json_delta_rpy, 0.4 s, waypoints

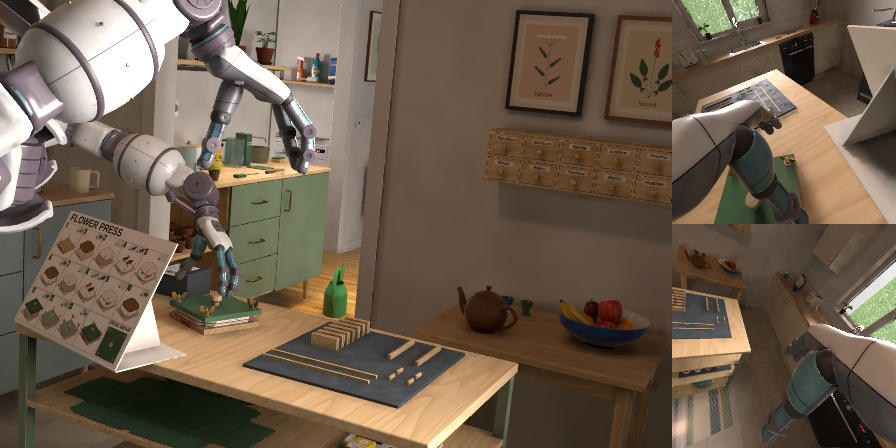R 393 -514 533, 1 -1 -100, 100 0 1, 119, tips 21 -14 152, 30 130 154, 6 130 155. L 488 283 122, -26 -16 -95, -54 84 1, 119, tips 22 25 145, 30 -136 150, 6 -137 151. Base. Camera 69 -1783 687, 34 92 -18, 94 -33 8

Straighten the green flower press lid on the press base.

{"right": {"position": {"x": 0.1, "y": -0.2, "z": -0.3}, "thumb": {"thumb_x": -0.1, "thumb_y": 0.1, "thumb_z": 0.0}, "index": {"index_x": 0.0, "index_y": -0.1, "index_z": 0.0}, "middle": {"middle_x": -0.1, "middle_y": -0.1, "middle_z": 0.0}}, "left": {"position": {"x": -37.7, "y": -35.7, "z": -0.7}, "rotation": {"roll": -4.8, "pitch": 7.6, "yaw": -1.2}, "grip": 0.98, "thumb": {"thumb_x": 0.0, "thumb_y": -9.3, "thumb_z": 5.7}, "index": {"index_x": 0.0, "index_y": 17.4, "index_z": 4.7}, "middle": {"middle_x": 0.0, "middle_y": 18.3, "middle_z": 3.5}}, "base": {"forward": 0.0, "left": 0.1, "turn_left": 0.0}}
